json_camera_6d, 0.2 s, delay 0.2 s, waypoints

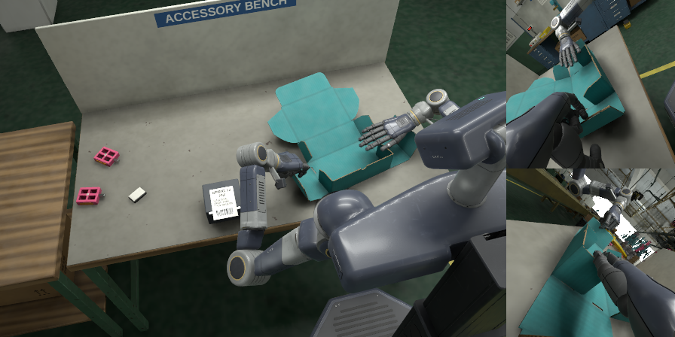R 455 -71 1466, -34 61 71, -86 10 -49, 28, tips 49 105 74, 26 143 97, 4 153 102, -17 145 97, -40 123 85. L 124 43 1325, 10 58 81, -86 46 -22, 27, tips 16 -18 109, 16 -77 109, 6 -43 73, -10 -40 65, -21 -39 59. Base. Camera 1172, -6 -60 -79
{"right": {"position": [0.455, -0.071, 1.466], "rotation": [0.378, 0.783, -0.495, -0.863, 0.103, -0.495], "gripper": 0.028, "thumb": [0.049, 0.105, 0.074], "index": [0.026, 0.143, 0.097], "middle": [0.004, 0.153, 0.102], "ring": [-0.017, 0.145, 0.097], "little": [-0.040, 0.123, 0.085]}, "left": {"position": [0.124, 0.043, 1.325], "rotation": [0.501, 0.669, -0.549, -0.859, 0.461, -0.222], "gripper": 0.027, "thumb": [0.016, -0.018, 0.109], "index": [0.016, -0.077, 0.109], "middle": [0.006, -0.043, 0.073], "ring": [-0.010, -0.040, 0.065], "little": [-0.021, -0.039, 0.059]}, "base": [0.000, 0.000, 0.000]}

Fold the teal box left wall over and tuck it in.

{"right": {"position": [0.458, -0.066, 1.470], "rotation": [0.384, 0.789, -0.480, -0.862, 0.119, -0.493], "gripper": 0.032, "thumb": [0.054, 0.102, 0.077], "index": [0.026, 0.143, 0.097], "middle": [0.004, 0.153, 0.102], "ring": [-0.017, 0.145, 0.097], "little": [-0.040, 0.123, 0.085]}, "left": {"position": [0.101, 0.070, 1.342], "rotation": [0.500, 0.668, -0.551, -0.865, 0.417, -0.279], "gripper": 0.033, "thumb": [0.016, -0.014, 0.108], "index": [0.016, -0.080, 0.109], "middle": [0.006, -0.044, 0.076], "ring": [-0.010, -0.040, 0.066], "little": [-0.021, -0.039, 0.059]}, "base": [0.000, 0.000, 0.000]}
